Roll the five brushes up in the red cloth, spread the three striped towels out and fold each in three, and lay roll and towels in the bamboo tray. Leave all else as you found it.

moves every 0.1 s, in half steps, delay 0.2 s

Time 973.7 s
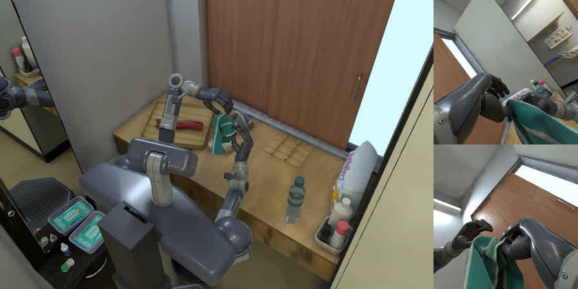C546 R512781539455462581572431509000t517546622i522559626m504556625r487552622l472554609e488833428 L501764546562571466438571533038t515480625i521425625m504428625r487427622l472424610e437800524

Lr500496500
hold
hold
hold
L497494497
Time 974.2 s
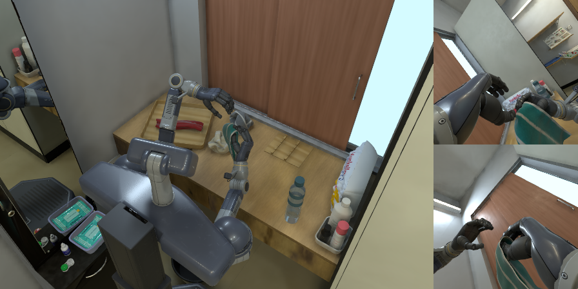C546 R512781539455463581572431509000t517546622i522559626m504556625r487552622l472554609e488833428 L501764546562571466438571533046t515484625i521423625m504423625r487423622l473421609e437800524

L494492500
L494492500
L494492500
L494492500
L494492500
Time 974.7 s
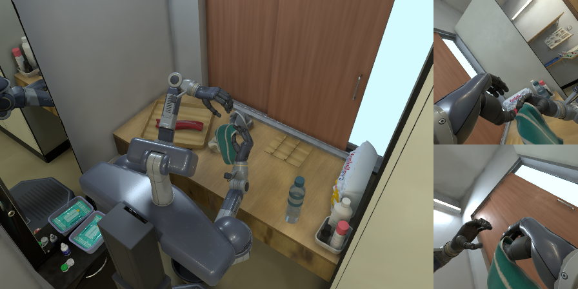C546 R512781539455463581572431509000t517546622i522559626m504556625r487552622l472554609e488833428 L500763546562571466438571533046t515484625i521423625m504423625r487423622l473421609e437799525

L496492498
L496492498
L494492500
R503496494499502499500 L489494502500498500500
R506494492496504496500 L480496507500494500500
